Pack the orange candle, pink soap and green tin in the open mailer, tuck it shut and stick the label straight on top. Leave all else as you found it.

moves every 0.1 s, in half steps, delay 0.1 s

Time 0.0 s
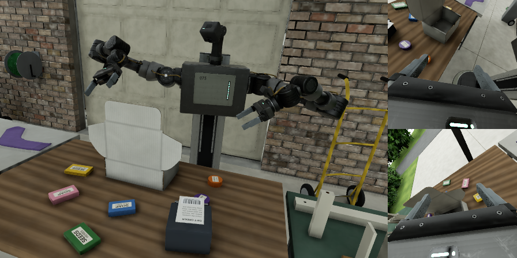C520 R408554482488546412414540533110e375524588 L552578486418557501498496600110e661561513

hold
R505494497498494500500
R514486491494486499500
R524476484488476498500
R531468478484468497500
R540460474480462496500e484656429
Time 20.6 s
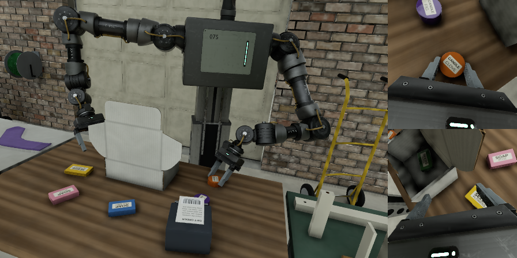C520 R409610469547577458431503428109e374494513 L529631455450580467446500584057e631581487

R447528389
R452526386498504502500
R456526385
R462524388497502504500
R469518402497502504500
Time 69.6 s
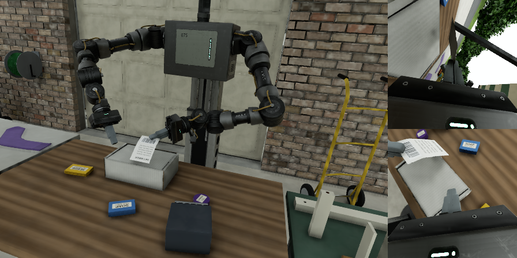C520 R429602465546577455431500428000e373523548 L462593463417526450492406466000e583564485

L472500535
hold
hold
hold
hold
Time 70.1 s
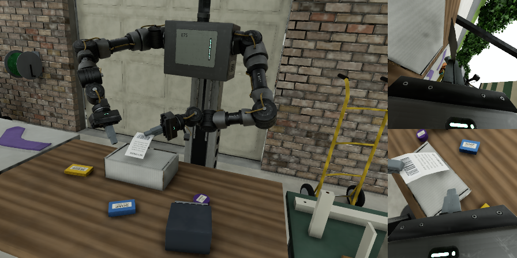C520 R429602465546577455431500428000e373523548 L457593470417525451491406467000e577568488

L501524506506500499500
L503548513513500497500
L507562518520500494500e501506504
L507554518526500493500
L505542517528500492500
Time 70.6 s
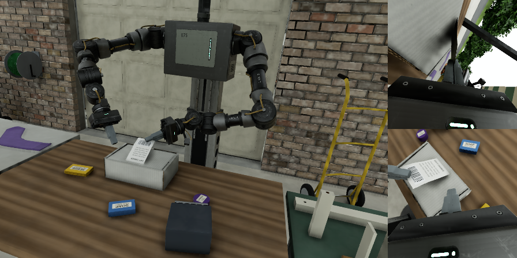C520 R429602465546577455431500428000e373523548 L457601472417532454488410459000e577570490

R502500498 L505534515526500491500
R522504492 L504526511520500494500
R548510483 L503520507515500497500
R577516473e542512456
R595520466
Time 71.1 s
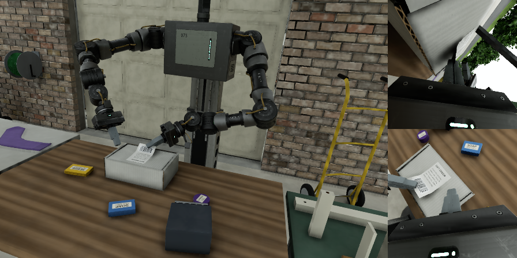C520 R434603463546577455431500428000e374525546 L458608475419543460484419444000e578569488

R597524467
R587528473
R563528480
R539528488 L500500500500500500500
R520526494
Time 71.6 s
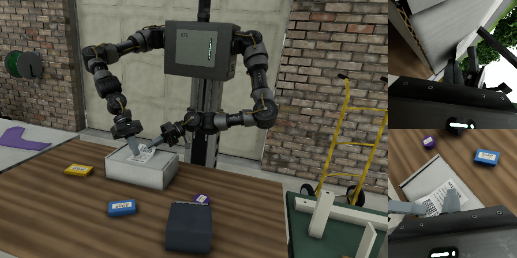C520 R453609456546577455431500428000e387530535 L458608475419543460484419444000e578568488

R506520499
R500510500
hold
R500506500
hold
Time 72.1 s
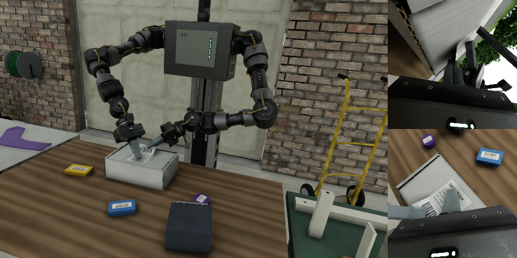C520 R455611456546576455431500428000e390532534 L458608475419543460484419444000e578568488

hold
L500500500500500500513
hold
hold
hold
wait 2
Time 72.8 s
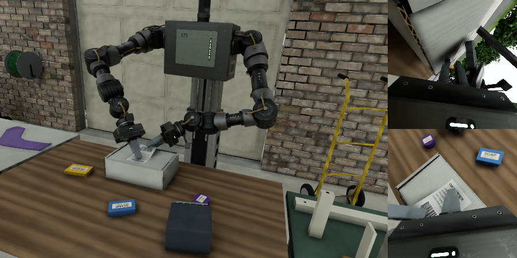C520 R455611456546576455430500428000e390532534 L458608475419543460484419444013e578568488

L501496504
L505488515
L513480527496504497505
L524474532491510492500
R502500502 L530476525482518486512
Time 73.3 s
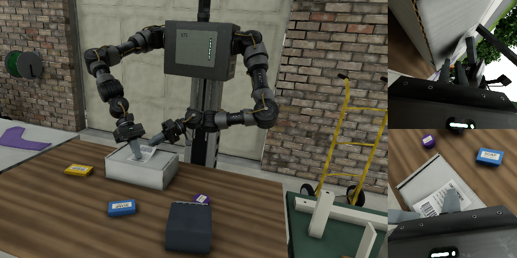C520 R455611456546576455431500428000e390532534 L460606478419544461482418445013e579568489

R502490509 L532482513477522481500
R507484524 L534488503473526480518
R511484543 L535490501471526480500
R514500552 L535490501471526480506e527452467
R508516538 L535490501472526478500e523452468
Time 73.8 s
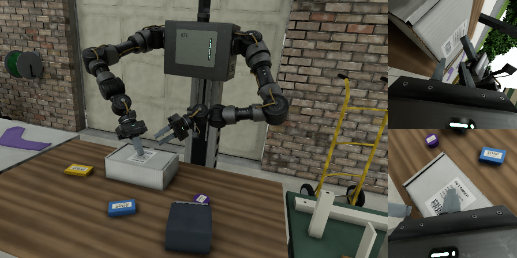C520 R456609461546577455430500428000e387531535 L468602480419548467462414467038e586561483

R505522517 L535490499474526478507
R501516504 L535494497474526478500
R502500502 L535494499474526478507
R502488509 L535494499472526478500
R507482524 L535490499472526478507
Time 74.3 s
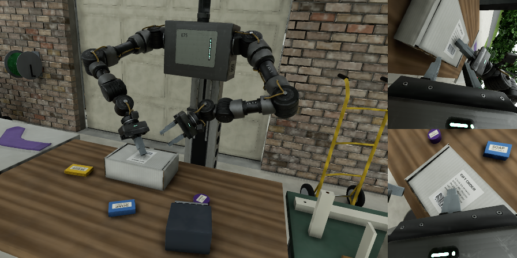C520 R457612465546577455430500428000e386533538 L476600480422556472443418496052e591551477

R513484544 L535490499473526480500
R514500550 L535490499473526480507
R510516539 L535492499474526478500
R505520517 L535492499472526478506
R501516504 L537494497472526478500
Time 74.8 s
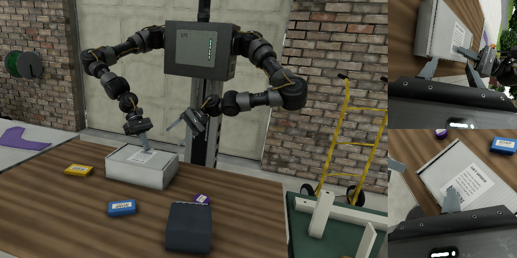C520 R460611473546577455431500428000e383534541 L484598480426562474433431527072e596542474

L535494497474526478507e511458486
R500504500 L535490497474526478500e509458486
L535492497474526478507e509458486
L535492497473526480500e510462490
L535492497473526480507e510464492
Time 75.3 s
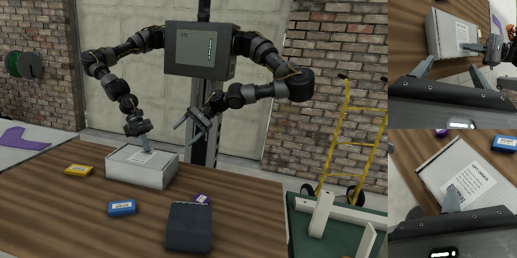C520 R460612473546576455431500428000e383535542 L493596480432569475431452555086e599533471

L537492497472526478500e509470494
L537492497472526478507e509470494
L536492495472526478500
L536490495474526478506
L536492495474526478500
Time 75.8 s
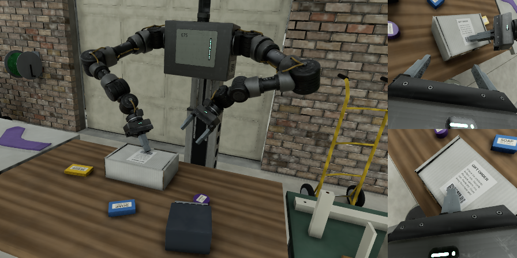C520 R460612473546576455431500428000e383535542 L501594479439574472440479577106e601525469

L533492497475524481504
L527494497479518483500
L519496498486512489500
L509498498493506494500
hold
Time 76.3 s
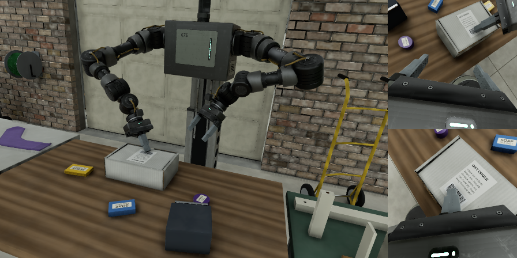C520 R460612473546576455431500428000e383535542 L508592478444576469451500587110e603520468

hold
R498478502
R491452506500502500524
R464436525500508500500
R435446550500514500540
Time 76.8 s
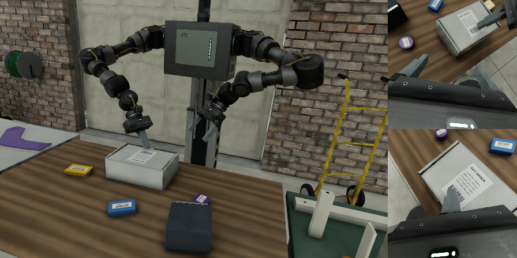C520 R459607474546576455430500429000e381533542 L508592478444577469451500587110e603520468

R411458567500518500540e424462580
R404468570500518498540
R401472572500518498540
R401476572502520500540
R403474572500520500540
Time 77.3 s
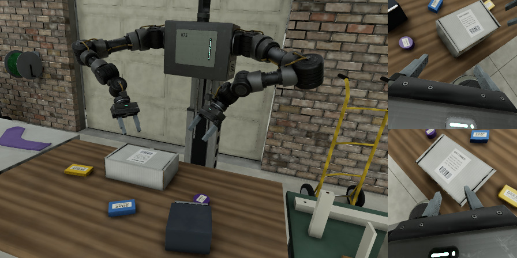C520 R438598489539576449420500439062e366525560 L508592478444577469451500587110e603520468

R406474570500520500540
R418478561500516500500
R435482546500512500500
R464490525
R486498509500504500500
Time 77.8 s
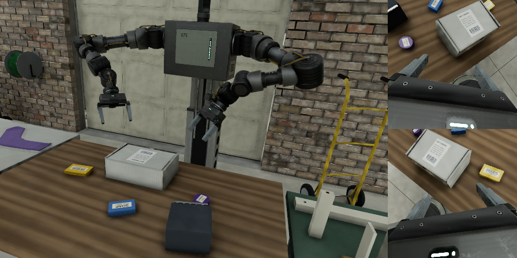C520 R419592503532576444413500451109e356519584 L508592478444577469451500587110e603520468

hold
hold
hold
hold
hold
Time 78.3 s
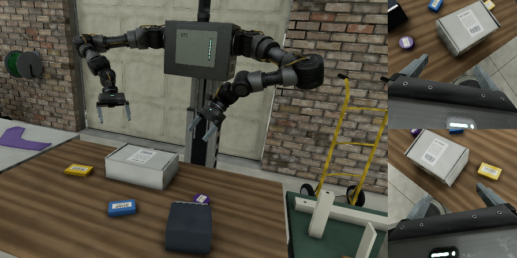C520 R418592504531576443412500452109e355518586 L508592478444577469451500587110e603520468

hold
L500500500
hold
hold
hold
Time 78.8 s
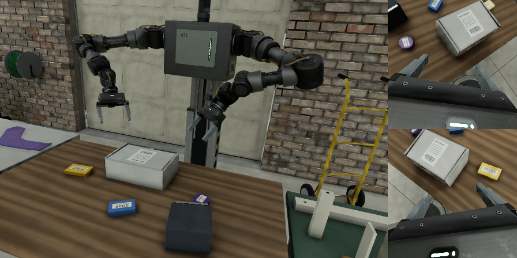C520 R418592504531576443412500452109e355518586 L508592478444577469451500587110e603520468

hold
hold
hold
hold
hold
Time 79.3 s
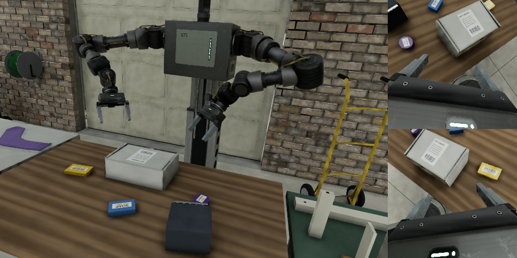C520 R418592504531576443412500452109e355518586 L508592478444577469451500587110e603520468

done
